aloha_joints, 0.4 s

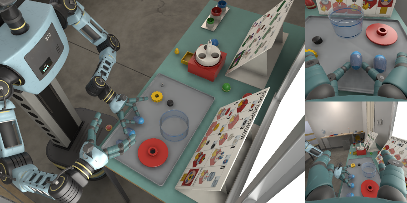R joints 39 45 -4 84 -54 83 -141, 532 -244 330, 21 98 -7, 97 -21 -13, 112, tips 19 -66 131, 19 66 131, -19 66 131, -19 -66 131. L joints 31 12 -68 108 -14 -83 153, 488 -42 47, 80 -11 -59, -14 -99 -1, 112, tips 19 92 115, 19 -93 114, -19 -19 131, -19 20 131. Torso joints 653. Base. Camera 822 -546 1061, -24 50 -83, 94 34 -7
[0.542, 0.209, -1.191, 1.892, -0.249, -1.453, 2.670, 1.00, 0.019, 0.092, 0.115, 0.019, -0.093, 0.114, -0.019, -0.019, 0.131, -0.019, 0.020, 0.131, 0.676, 0.791, -0.076, 1.458, -0.947, 1.456, -2.461, 1.00, 0.019, -0.066, 0.131, 0.019, 0.066, 0.131, -0.019, 0.066, 0.131, -0.019, -0.066, 0.131, 0.653, 0.000, 0.000, 0.000]

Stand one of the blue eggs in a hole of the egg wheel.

[0.691, 0.154, -1.070, 2.044, -0.083, -1.694, 2.475, 1.00, 0.019, 0.092, 0.115, 0.019, -0.094, 0.114, -0.019, -0.008, 0.127, -0.019, 0.008, 0.127, 0.677, 0.791, -0.076, 1.458, -0.947, 1.456, -2.460, 1.00, 0.019, -0.066, 0.131, 0.019, 0.066, 0.131, -0.019, 0.066, 0.131, -0.019, -0.066, 0.131, 0.653, 0.000, 0.000, 0.000]
